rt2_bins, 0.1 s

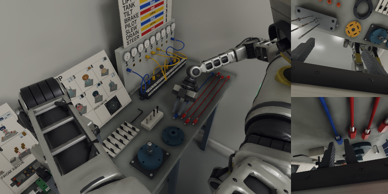R 397 -125 28, 3 64 -77, -100 5 0, 22. L 386 406 317, 0 0 -100, 0 -100 0, 110. Base. Camera 117 502 735, 45 -60 -67, -82 -57 -4

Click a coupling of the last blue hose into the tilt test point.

0 128 128 125 129 129 128 204 128 128 128 128 128 128 0 128 128 128
